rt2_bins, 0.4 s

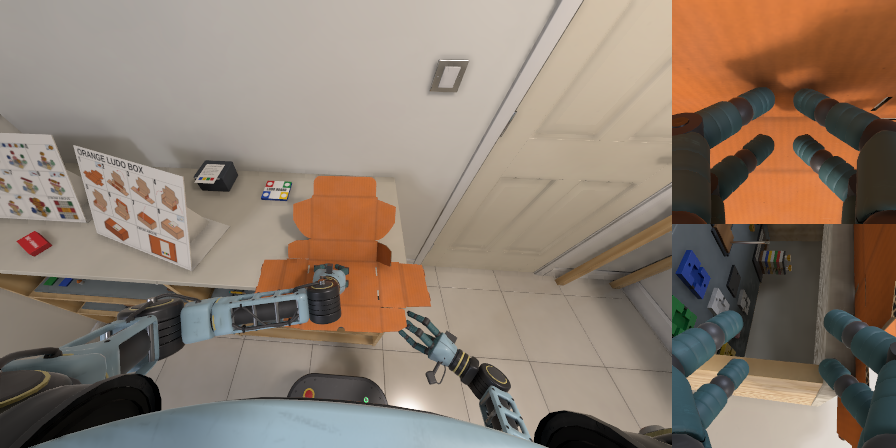R 317 -194 741, 61 77 -17, 10 13 99, 50, tips 19 -33 131, 19 33 131, -19 33 131, -19 -33 131. L 426 37 828, 66 -1 -75, 1 100 0, 11, tips 18 13 130, 19 -14 129, -19 -15 131, -19 14 131. Base. Head 4 52. Camera 125 4 1447, 62 4 -78, 7 -100 0

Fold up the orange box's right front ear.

0 137 149 158 125 131 128 141 128 128 128 128 128 128 128 128 128 128 128 128 128 128 128 128 128 128 222 128 128 128 128 128 128 128 127 128 128 128 128 128 128 128 128 128
